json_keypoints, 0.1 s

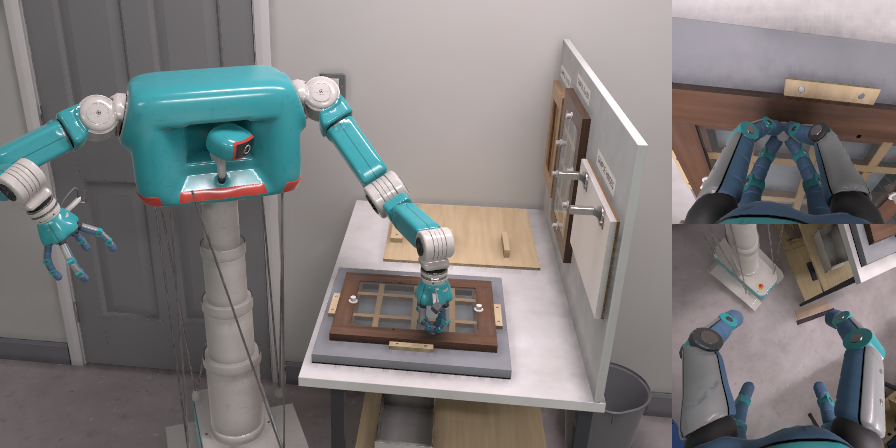R 390 -333 1069, -6 42 -91, 100 -3 -8, 112, tips 0 -63 123, 63 0 123, 0 62 123, -63 0 123. L 534 402 859, -2 3 -100, 44 -90 -4, 8, tips 0 10 123, 11 0 122, 0 -12 123, -10 0 123. Base. Camera 1846 -202 1769, -88 25 -41, 28 96 -1
{"right": {"points": [397.1, -383.3, 1177.3, 324.6, -331.3, 1073.6, 455.7, -334.6, 1063.7], "thumb": [0.0, -62.6, 122.9], "index": [62.8, 0.0, 123.1], "middle": [0.0, 62.3, 122.9], "ring": [-62.9, 0.0, 123.1]}, "left": {"points": [536.3, 398.2, 978.8, 540.1, 389.4, 858.4, 527.8, 414.5, 859.4], "thumb": [0.0, 9.6, 123.1], "index": [11.2, 0.0, 122.5], "middle": [0.0, -11.8, 123.3], "ring": [-10.4, 0.0, 122.7]}, "base": [0.0, 0.0, 0.000]}

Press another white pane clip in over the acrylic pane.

{"right": {"points": [398.9, -382.1, 1177.1, 326.0, -330.3, 1073.4, 457.3, -333.6, 1063.2], "thumb": [0.0, -62.6, 122.7], "index": [62.5, 0.0, 123.1], "middle": [0.0, 62.7, 122.9], "ring": [-62.9, 0.0, 123.0]}, "left": {"points": [536.1, 399.0, 963.3, 537.6, 393.4, 843.0, 528.9, 411.4, 843.7], "thumb": [0.0, -4.5, 115.4], "index": [-6.7, -2.0, 111.6], "middle": [0.0, 10.6, 109.8], "ring": [8.6, -2.0, 111.0]}}
